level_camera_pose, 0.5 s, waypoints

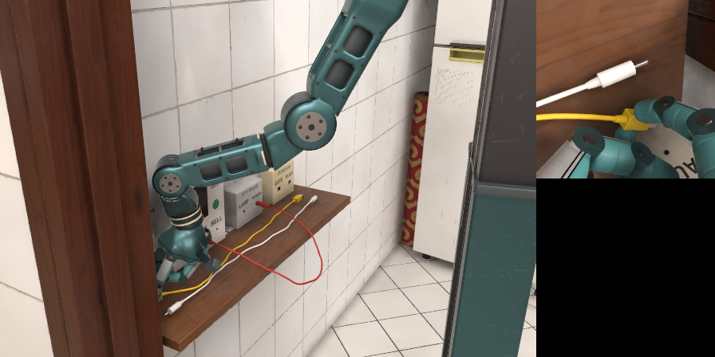R -212 586 898, -42 90 -11, -87 -44 -22, 24, tips 0 29 107, 15 9 150, -12 7 148. Base. Camera 611, 0 36 93, 100 1 0
R447647475458590489413456478024t500500500i500500500m500500500 B500500500

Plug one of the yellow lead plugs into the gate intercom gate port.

R466625479444582511419443515009t500500499i480489487m517490489
